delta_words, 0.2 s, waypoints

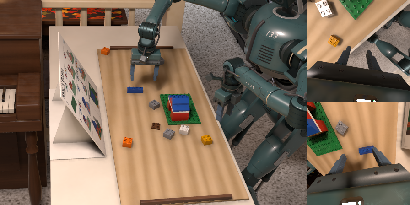R 58 1093 1658, 0 100 -1, -99 0 -10, 80. L 361 1101 1462, 1 100 0, 72 -1 69, 48. Base. Camera 1189, 5 59 81, 100 -9 0

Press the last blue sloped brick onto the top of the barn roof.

R left 23 down 22 away 20 cw 1 L right 0 B500500500
